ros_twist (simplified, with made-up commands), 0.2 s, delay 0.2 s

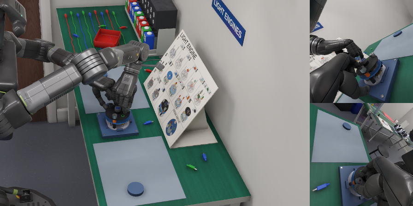R 517 -23 82, 0 -1 -100, -60 -80 1, 11, tips 15 28 124, 15 66 125, 7 43 69, -10 40 62, -22 40 56. L 463 25 61, 36 -40 -84, -56 63 -54, 29, tips 15 -16 124, 15 -77 125, 6 -44 74, -10 -40 66, -21 -39 60. Base. Camera 163 -1469 1246, 24 76 -60, 97 -25 8

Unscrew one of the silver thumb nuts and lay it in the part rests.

right_twist: {linear: {x: 0.002, y: -0.002, z: 0.001}, angular: {x: 0.00, y: 0.00, z: -0.02}}
right_gripper: {position: 0.011}
right_thumb: {thumb_x: 0.000, thumb_y: 0.000, thumb_z: 0.000}
right_index: {index_x: 0.000, index_y: 0.000, index_z: 0.000}
right_middle: {middle_x: -0.005, middle_y: 0.000, middle_z: 0.005}
right_ring: {ring_x: 0.000, ring_y: 0.000, ring_z: 0.005}
right_little: {little_x: 0.000, little_y: 0.000, little_z: 0.005}
left_twist: {linear: {x: 0.000, y: 0.000, z: 0.000}, angular: {x: 0.00, y: 0.00, z: 0.00}}
left_gripper: {position: 0.027}
left_thumb: {thumb_x: 0.000, thumb_y: 0.000, thumb_z: 0.000}
left_index: {index_x: 0.000, index_y: 0.000, index_z: 0.000}
left_middle: {middle_x: 0.000, middle_y: 0.000, middle_z: 0.000}
left_ring: {ring_x: 0.000, ring_y: 0.000, ring_z: 0.000}
left_little: {little_x: 0.000, little_y: 0.000, little_z: 0.000}
cmd_vel: {linear: {x: 0.000, y: 0.000}, angular: {z: 0.00}}
